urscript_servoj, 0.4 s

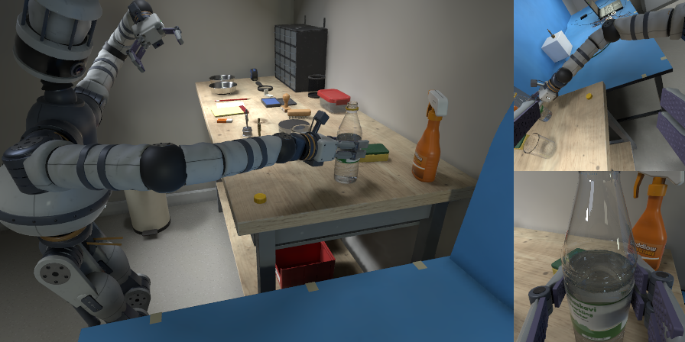R joints 109 34 73 66 28 10 75, 725 -175 1000, 92 34 -21, 34 -94 0, 61. L joints 161 66 80 118 -27 -55 133, 270 81 1220, 20 -88 -44, -90 1 -43, 120. Torso joints 428. Camera 317 -929 1352, 18 87 -45, 98 -22 -3
servoj([1.9049, 0.5978, 1.2670, 1.1564, 0.4905, 0.1782, 1.3115]) # right
rq_move(126) # right
servoj([2.8116, 1.1490, 1.3923, 2.0509, -0.4667, -0.9591, 2.3145]) # left
rq_move(0) # left
set_torso([0.428])

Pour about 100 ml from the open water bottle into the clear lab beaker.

servoj([1.9046, 0.5965, 1.2688, 1.1572, 0.4889, 0.1820, 1.3110]) # right
rq_move(149) # right
servoj([2.8105, 1.1494, 1.3926, 2.0501, -0.4655, -0.9593, 2.3128]) # left
